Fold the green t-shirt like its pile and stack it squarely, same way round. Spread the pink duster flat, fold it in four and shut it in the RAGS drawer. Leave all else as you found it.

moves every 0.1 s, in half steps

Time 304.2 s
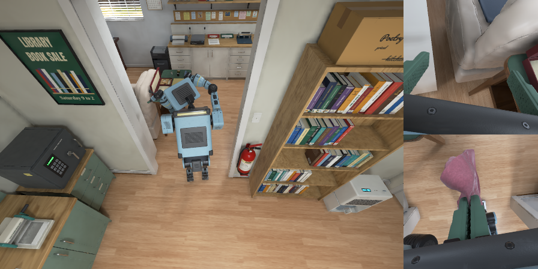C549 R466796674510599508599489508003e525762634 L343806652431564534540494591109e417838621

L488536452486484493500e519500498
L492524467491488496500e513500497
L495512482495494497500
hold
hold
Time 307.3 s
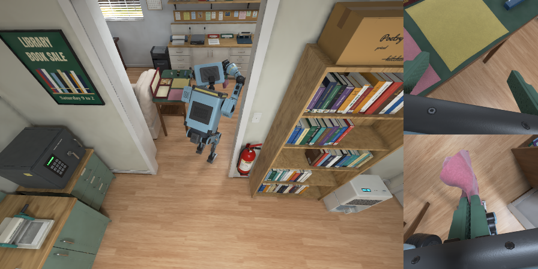C549 R579797739513599501587489452003e607762673 L459812783455569557578500562109e512838719

B550498490
B540499492
B528499494
B516499497
B507499499
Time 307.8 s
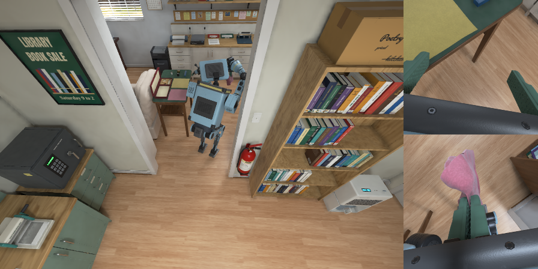C549 R593797754512599500586489450003e618762687 L474812801457569557580500560109e525838736

B509500502
B519500505
B532499508
B543499510
B552499511
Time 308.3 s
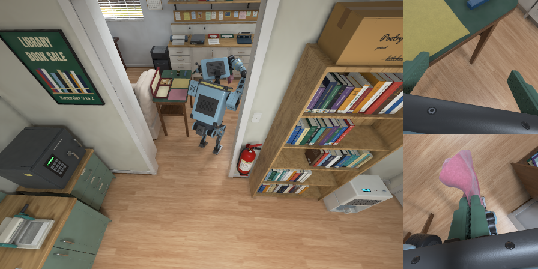C549 R597796766513599501587489452003e624762700 L477812810456569557579500562109e529838747

B558499512
B563498514
B566498515
B565499515
B563499514
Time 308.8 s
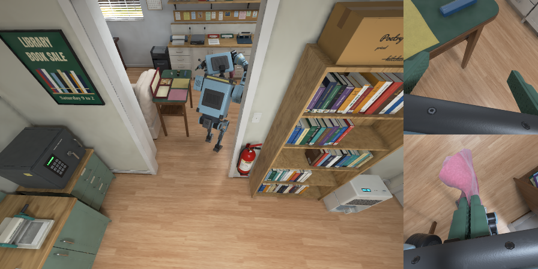C549 R607797799512599502589489456003e638762735 L485812838453569554575500566109e541838777

B559499514
B553499512
B545499510
B536499508
B525499506
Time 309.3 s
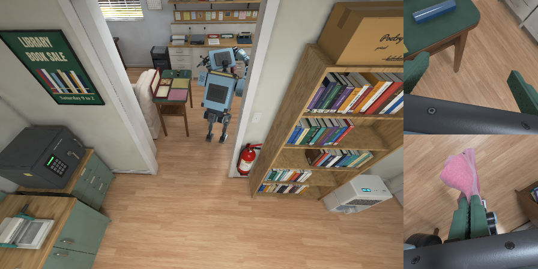C549 R614797827512599502591489460003e647762764 L490812860450569552573500569109e548838801

B513500504
B506500502
B508499505
B517498512
B529498520
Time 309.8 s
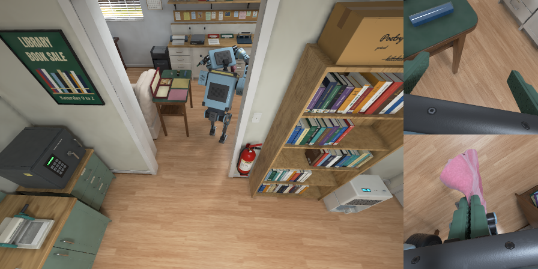C549 R614796833513599503592489462003e649762772 L489811863449569551571500571109e549838807

B539497526
B547497531
B554497536
B560496540
B564496544
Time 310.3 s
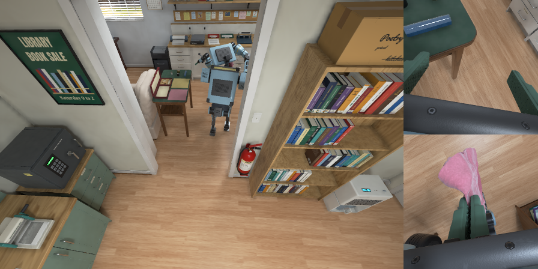C549 R608796864512599504596489474003e651762807 L481812879443569545562500579109e547838830

B566497545
B568497546
B566496545
B564496543
B560497541
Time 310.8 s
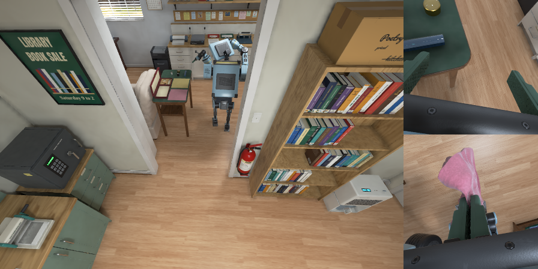C549 R594797905511599506599489491003e646762856 L467812898436569534547500588109e540838860

B555497538
B549497533
B541497528
B533498522
B523498516
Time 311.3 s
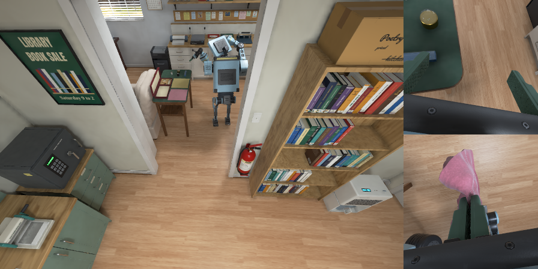C549 R580797932510599507599489502003e637762888 L455812909433569526536500593109e532838880

B513499509
B505499505
B507497510
B516494523
B526490538
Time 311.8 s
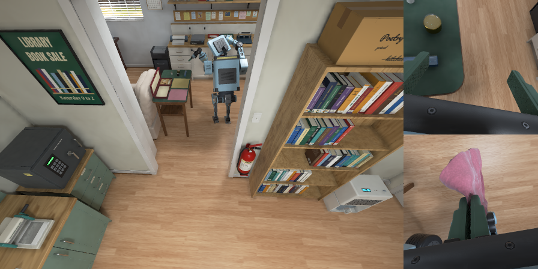C549 R575796937510599508599489507003e634762898 L450811908432569523532500595109e529838884

B535487550
B542486560
B547485567
B550484572
B551483573
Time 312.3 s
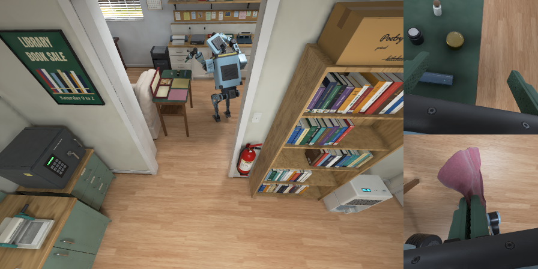C549 R547796956508599510595489530003e614762931 L432812899428569507509500600109e515838894

B550484571
B546485567
B542486561
B535488552
B527490540
